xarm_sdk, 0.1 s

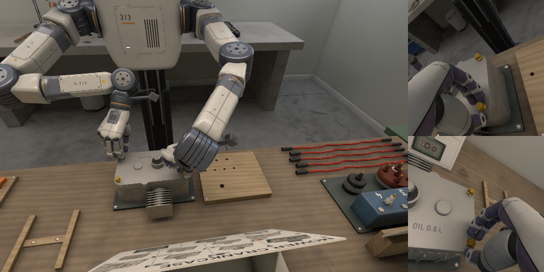R 456 -83 119, 5 -3 -100, 92 -38 5, 17, tips 15 31 124, 24 63 125, 7 63 125, -10 40 66, -22 39 60. L 565 104 119, -5 -2 -100, 95 30 -5, 17, tips 15 -31 124, 23 -63 126, 6 -63 125, -10 -40 65, -21 -39 59. Base. Camera 991 80 604, -76 14 -63, 16 99 3
right.set_servo_cartesian([455.8, -83.0, 118.5, 176.9, 0.5, 67.4])
right.set_gripper_position(149)
right.move_thumb(15.2, 31.0, 124.4)
right.move_index(24.0, 62.7, 125.3)
right.move_middle(6.7, 63.0, 124.8)
right.move_ring(-9.6, 39.9, 66.2)
right.move_little(-21.6, 38.7, 59.9)
left.set_servo_cartesian([564.7, 103.5, 119.5, -177.3, 0.1, 107.3])
left.set_gripper_position(147)
left.move_thumb(15.0, -31.1, 124.3)
left.move_index(23.4, -62.7, 125.6)
left.move_middle(6.1, -62.8, 125.3)
left.move_ring(-10.1, -40.4, 65.1)
left.move_little(-21.4, -38.7, 59.4)
base.move(0.0, 0.0, 0.0)

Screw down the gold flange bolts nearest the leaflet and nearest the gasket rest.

right.set_servo_cartesian([455.6, -84.2, 118.5, 177.3, 0.2, 87.0])
right.set_gripper_position(155)
right.move_thumb(15.3, 30.6, 124.4)
right.move_index(23.9, 62.7, 125.2)
right.move_middle(6.8, 63.2, 124.8)
right.move_ring(-10.0, 39.9, 65.8)
right.move_little(-21.0, 38.8, 59.3)
left.set_servo_cartesian([564.0, 103.8, 118.7, -177.2, 0.2, 127.3])
left.set_gripper_position(153)
left.move_thumb(14.9, -30.9, 124.6)
left.move_index(23.8, -62.9, 125.6)
left.move_middle(6.1, -62.8, 125.4)
left.move_ring(-10.1, -40.4, 65.6)
left.move_little(-21.0, -38.5, 59.0)
base.move(0.0, 0.1, 0.0)
